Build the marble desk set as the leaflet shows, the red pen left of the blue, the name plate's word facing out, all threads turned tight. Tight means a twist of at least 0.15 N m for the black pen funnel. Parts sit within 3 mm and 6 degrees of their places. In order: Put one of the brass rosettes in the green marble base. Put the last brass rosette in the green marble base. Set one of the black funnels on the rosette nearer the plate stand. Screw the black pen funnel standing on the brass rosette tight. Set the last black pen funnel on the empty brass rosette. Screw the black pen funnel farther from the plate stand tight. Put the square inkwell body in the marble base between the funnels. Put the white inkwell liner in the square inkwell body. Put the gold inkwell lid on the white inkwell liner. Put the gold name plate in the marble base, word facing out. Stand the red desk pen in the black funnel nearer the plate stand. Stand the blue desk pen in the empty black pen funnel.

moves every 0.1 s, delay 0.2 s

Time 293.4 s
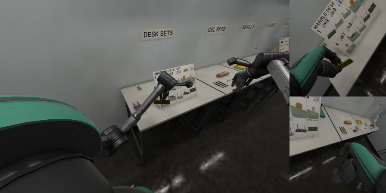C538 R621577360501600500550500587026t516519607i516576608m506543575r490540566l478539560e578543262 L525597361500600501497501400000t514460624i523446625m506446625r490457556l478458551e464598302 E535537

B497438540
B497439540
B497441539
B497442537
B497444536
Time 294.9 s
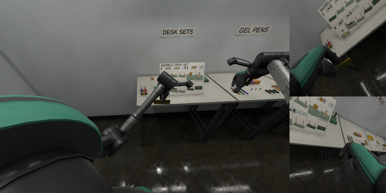C538 R621578360500600500550500587026t516519607i516576608m506543575r490540566l478539560e578543261 L525597361500600501497501400000t514460624i523446625m506446625r490457556l478458551e464598301 E535537

B499488508
B500494504
hold
B501500499
B503500498
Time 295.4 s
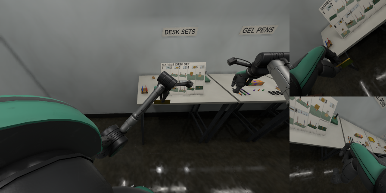C538 R621578360500600500550500587026t516519607i516576608m506543575r490540566l478539560e579543261 L525597361500600501497501400000t514460624i523446625m506446625r490457556l478458551e465598300 E535537

B506500497
B508500496
B509499495
B511499494
B514500493
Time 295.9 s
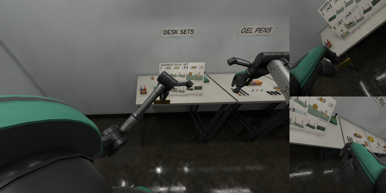C538 R621577360501600500550500587026t516519607i516576608m506543575r490540566l478539560e579543261 L525597361500600501497501400000t514460624i523446625m506446625r490457556l478458551e465598299 E535537

B516500491
B517499490
B519499490
B521500489
B523499487
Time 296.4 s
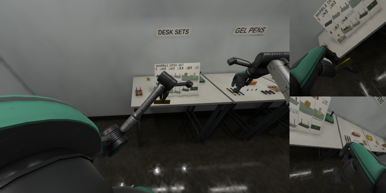C538 R621577360501600500550500587026t516519607i516576608m506543575r490540566l478539560e579543260 L525597361500600500497500400000t514460624i523446625m506446625r490457556l478458551e465598298 E535537

B524499486
B526499486
B528499485
B529499484
B531499483
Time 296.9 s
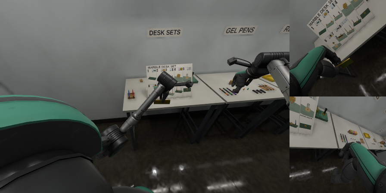C538 R621577360501600500550500587026t516519607i516576608m506543575r490540566l478539560e579543260 L525597361500600501497501400000t514460624i523446625m506446625r490457556l478458551e464598298 E535537

B532499482
B533499482
B534499481
B536499480
B537498480
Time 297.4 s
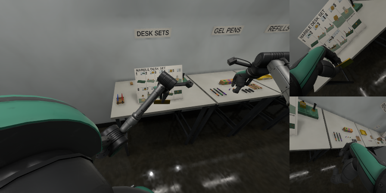C538 R621578360501600500550500587026t516519607i516576608m506543575r490540566l478539560e578543260 L525597361500600501497501400000t514460624i523446625m506446625r490457556l478458551e464598298 E535537

B538498480
B539499479
B540499478
B540498478
B541498478
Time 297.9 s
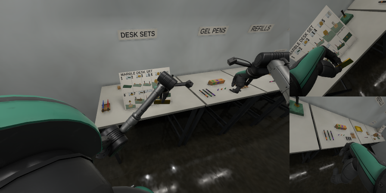C538 R621578360501600500550500587026t516519607i516576608m506543575r490540566l478539560e578543260 L525597361500600501497501400000t514460624i523446625m506446625r490457556l478458551e463598297 E535537

B541498477
Lm500510495 B542498477
B542498477
B542499477
B542499476
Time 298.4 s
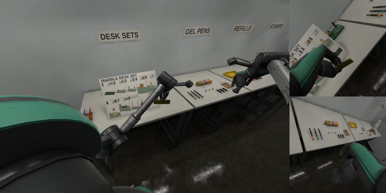C538 R621577360501600500550500587026t516519607i516576608m506543575r490540566l478539560e578543260 L525597361500600501497501400000t514460624i523446625m507446625r490457556l478458551e463598297 E535537

B543498476
B543498477
B543498477
B542498477
B542498477
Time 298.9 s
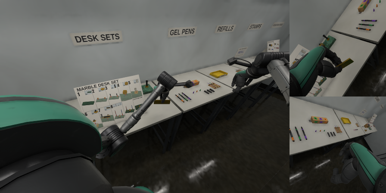C538 R621578360501600500550500587026t516519607i516576608m506543575r490540566l478539560e578543260 L525597361500600500497500400000t514460624i523446625m507446625r490457556l478458551e463598297 E535537

B541499477
B541499477
B540498478
B540498478
B539498479
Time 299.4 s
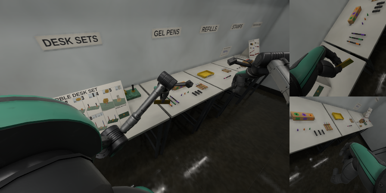C538 R621577360501600500550500587026t516519607i516576608m506543575r490540566l478539560e578543260 L525597361500600500497500400000t514460624i523446625m507446625r490457556l478458551e463598297 E535537

B538499479
B537499480
B536499480
B534498481
Lt502482493i499509497 B533499482
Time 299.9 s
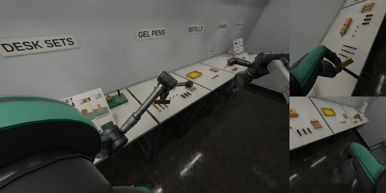C538 R621578360501600500550500587026t516519607i516576608m506543575r490540566l478539560e578543260 L525597361500600500497500400000t514460624i523446625m507446625r490457556l478458551e463598297 E535537

B532499483
B531499483
B530499483
B528499484
B526499486
